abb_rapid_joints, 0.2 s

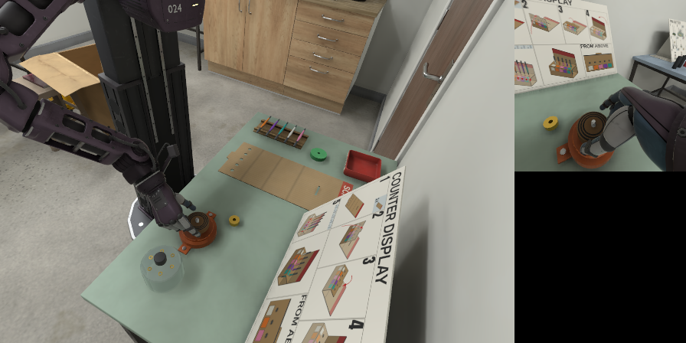R joints 34 66 -94 107 -30 -42 162, 404 -251 56, 34 48 -81, 82 -57 0, 43, tips 13 2 105, 13 78 106, 5 37 62, -9 34 55, -18 33 50. Torso joints 757. Base. Camera 712 -485 598, -39 60 -70, 78 62 10
MoveAbsJ [34.3,66.4,-94.3,106.6,-29.8,-42.2,162.0], vmax, fine, tool0;
g_MoveTo 43.0;
Set_thumb [12.6,1.7,105.0];
Set_index [12.7,77.9,106.2];
Set_middle [4.8,36.7,62.0];
Set_ring [-8.6,33.8,55.3];
Set_little [-17.7,32.9,49.8];
Set_torso [757.2];
Set_base [0.0,0.0,0.0];

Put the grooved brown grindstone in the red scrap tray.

MoveAbsJ [31.7,65.0,-91.3,105.2,-29.7,-41.9,160.8], vmax, fine, tool0;
g_MoveTo 40.7;
Set_thumb [12.7,2.9,104.2];
Set_index [12.7,76.7,105.4];
Set_middle [4.8,36.7,62.6];
Set_ring [-8.7,34.1,56.1];
Set_little [-17.7,33.0,50.8];
Set_base [0.0,-0.1,0.0];
